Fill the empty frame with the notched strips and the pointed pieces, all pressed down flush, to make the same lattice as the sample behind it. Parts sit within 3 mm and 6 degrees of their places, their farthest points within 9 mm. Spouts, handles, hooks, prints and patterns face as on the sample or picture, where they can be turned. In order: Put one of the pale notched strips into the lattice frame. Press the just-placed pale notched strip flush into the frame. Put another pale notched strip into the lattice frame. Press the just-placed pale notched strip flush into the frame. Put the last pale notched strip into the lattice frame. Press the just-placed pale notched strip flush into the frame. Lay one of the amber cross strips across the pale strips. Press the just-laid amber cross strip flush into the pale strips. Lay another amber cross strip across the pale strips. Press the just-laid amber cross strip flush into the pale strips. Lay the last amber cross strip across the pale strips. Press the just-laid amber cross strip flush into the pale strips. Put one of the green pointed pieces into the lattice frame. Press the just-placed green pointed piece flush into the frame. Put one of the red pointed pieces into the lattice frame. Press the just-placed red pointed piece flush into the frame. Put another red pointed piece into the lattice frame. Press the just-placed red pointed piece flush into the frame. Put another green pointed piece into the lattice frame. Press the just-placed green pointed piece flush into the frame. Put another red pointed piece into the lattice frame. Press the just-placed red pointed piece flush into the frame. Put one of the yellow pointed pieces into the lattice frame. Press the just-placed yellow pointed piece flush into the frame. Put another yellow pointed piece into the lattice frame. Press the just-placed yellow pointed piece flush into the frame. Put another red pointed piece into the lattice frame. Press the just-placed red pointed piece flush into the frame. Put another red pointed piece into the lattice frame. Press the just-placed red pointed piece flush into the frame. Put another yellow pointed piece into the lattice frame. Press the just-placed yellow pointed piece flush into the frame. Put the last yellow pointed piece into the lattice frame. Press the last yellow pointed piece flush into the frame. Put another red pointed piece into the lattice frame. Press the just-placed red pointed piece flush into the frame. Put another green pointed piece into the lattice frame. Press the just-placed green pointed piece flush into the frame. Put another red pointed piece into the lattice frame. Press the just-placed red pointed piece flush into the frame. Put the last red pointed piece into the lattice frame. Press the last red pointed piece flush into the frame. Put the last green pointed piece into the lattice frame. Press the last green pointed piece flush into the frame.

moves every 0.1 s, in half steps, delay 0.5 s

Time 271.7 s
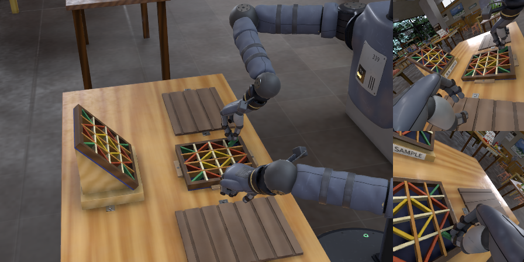C532 R524726595500600500420500560000t515541625i524552625m506552626r490540566l479539559e537655656 L522713510494594533571527435024t515473624i524434625m506434626r490460566l479461560e615675451

Rt501508498
hold
R502516500
R502514500
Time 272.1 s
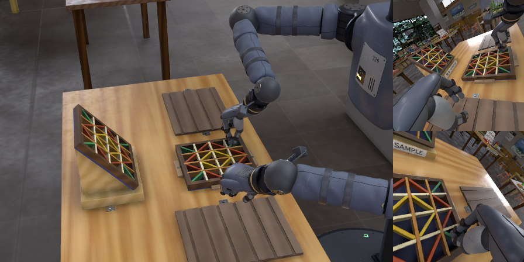C532 R523729596499600500420499561000t515541624i523548625m507551625r490540563l479539557e537656656 L522713510494594533571528435024t515473624i524434625m506434626r490460566l479461560e615675451

R500508500t501500499i501507502m500504500r500500501l500500501
R500500500500500500500t501486500i503517502m500511500r500500502l500500502
R500486500500498502500t501477501i502526501m501523501r500499503l500499503
R500470500500494502500t500477501i500523500m500519501r500500502
R498450502500484500500t500486500i499519499m500515501r500500502
R495438508500474500500i499508499m499507500e511454535
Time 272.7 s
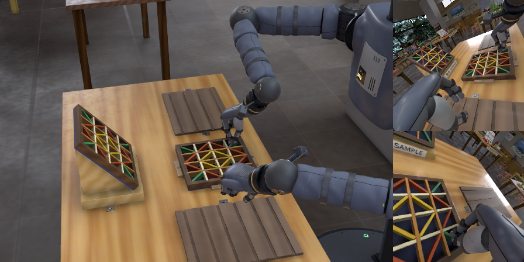C532 R523729595499600500420499561000t514541624i523548625m507551625r490541562l479540556e537656656 L522713511494594533571528435024t515473624i524434625m506434626r490460566l479461560e615675451

R482440525500468500500i499503499e519452554
R466452541500466498500e530462575
R457470554500466498500i500499500e540474590
R453484560500466500500
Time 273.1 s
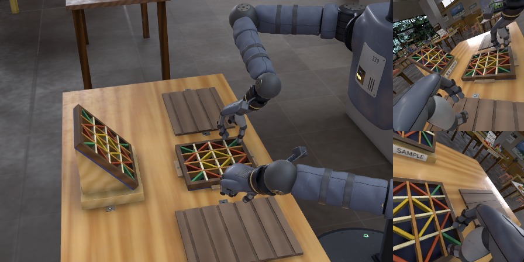C532 R523724595498600500418499557038t515520625i525572626m507572626r491540565l479539559e537655657 L522713510494594533571527435024t515473624i524434625m506434626r490460566l479461560e615675451

R448486562500466500500
R450488562500466500500
R455490558500466500500
R457490553500470502500e547498556
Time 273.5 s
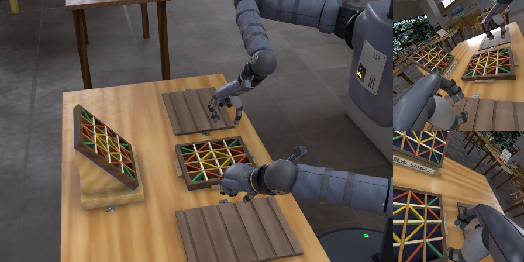C532 R517712604499600500406499533046t515516625i523577625m506577626r491540566l479539559e544644674 L522713511494594533571527435024t515473624i524434625m506434626r490460566l479461560e615675451

R466492543500482502500
R477496530500492500500
R489498513500496500500
R496498504
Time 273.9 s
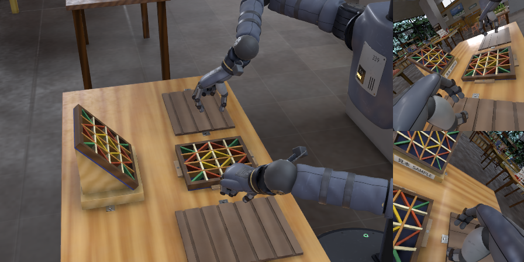C532 R506709617500600500400500507046t515516625i524577625m506577625r491540566l479539559e555645691 L522713511494594533571528435024t515473624i524434625m506434626r490460566l479461560e615675451

hold
hold
hold
hold
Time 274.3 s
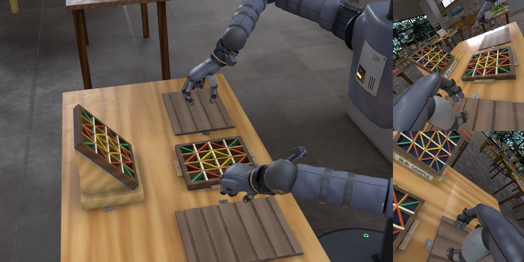C532 R501708624499600499400499498046t515516625i524577625m506577625r491541566l479539559e560644697 L522713510494594533571527435024t515473624i524434625m506434626r490460566l479461560e615675451

hold
hold
hold
hold
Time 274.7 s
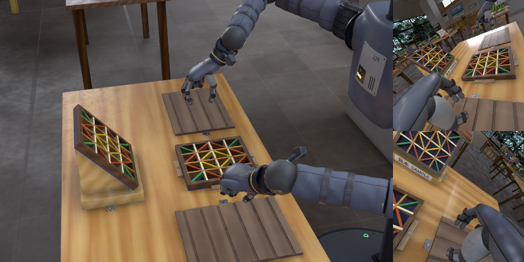C532 R500708624499600499400499498046t515516625i524577625m506577625r491541566l479539559e560644697 L522713510494594533571527435024t515473624i524434625m506434626r490460566l479461560e615675451

hold
hold
hold
hold
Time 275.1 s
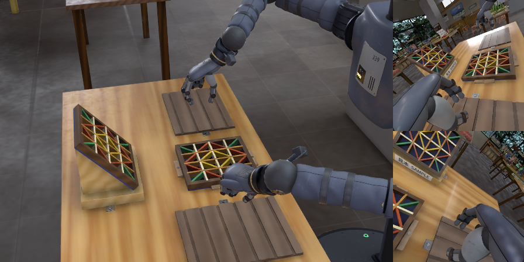C532 R500708624499600500400499498046t515516625i524577625m506577625r491540566l479539559e560644697 L522713510494594533571527435024t515473624i524434625m506434626r490460566l479461560e615675451

done
